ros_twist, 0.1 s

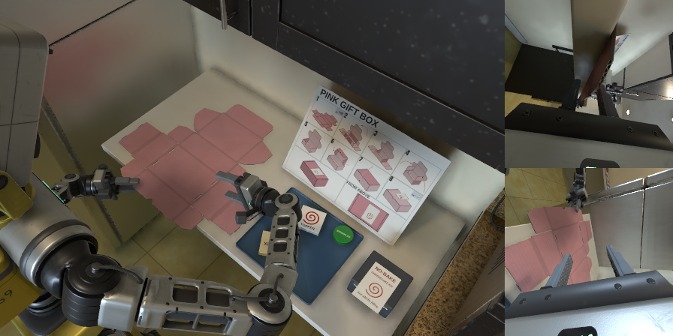R 457 -115 987, -8 93 -35, -4 35 94, 64. L 353 194 801, 67 -75 0, -1 0 100, 31. Base. Camera 42 -587 1904, 44 40 -80, 67 -75 0

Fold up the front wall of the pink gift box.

right_twist: {linear: {x: 0.000, y: 0.000, z: 0.000}, angular: {x: 0.00, y: 0.00, z: 0.00}}
right_gripper: {position: 0.064}
left_twist: {linear: {x: 0.006, y: -0.001, z: 0.004}, angular: {x: 0.00, y: 0.00, z: 0.00}}
left_gripper: {position: 0.000}
cmd_vel: {linear: {x: 0.000, y: 0.000}, angular: {z: 0.00}}
